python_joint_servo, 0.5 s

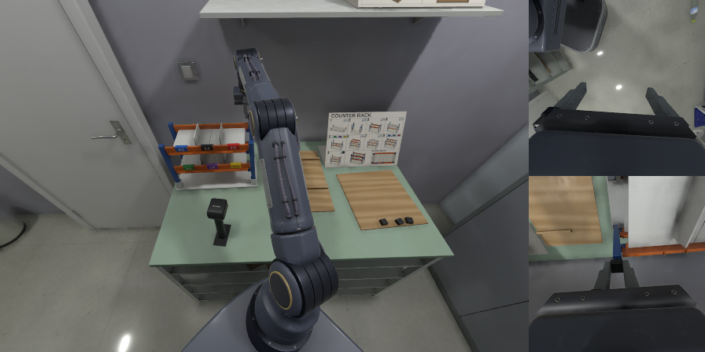R joints 16 46 -24 33 -3 81 10, 593 -544 279, 16 -14 -98, 66 75 0, 21. L joints 43 -29 -22 123 -21 67 -39, 90 441 252, 0 0 -100, -34 94 0, 110. Torso joints 414. Base. Head -45 48. Camera 27 -56 743, 47 -47 -75, -71 -71 0
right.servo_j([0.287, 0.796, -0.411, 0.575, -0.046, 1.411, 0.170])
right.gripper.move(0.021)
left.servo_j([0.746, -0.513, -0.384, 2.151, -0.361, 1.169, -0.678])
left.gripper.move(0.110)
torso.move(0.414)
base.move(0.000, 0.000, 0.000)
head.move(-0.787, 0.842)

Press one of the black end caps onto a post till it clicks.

right.servo_j([0.279, 0.788, -0.413, 0.643, -0.050, 1.354, 0.177])
right.gripper.move(0.000)
left.servo_j([0.746, -0.513, -0.382, 2.152, -0.361, 1.169, -0.676])
head.move(-0.784, 0.842)
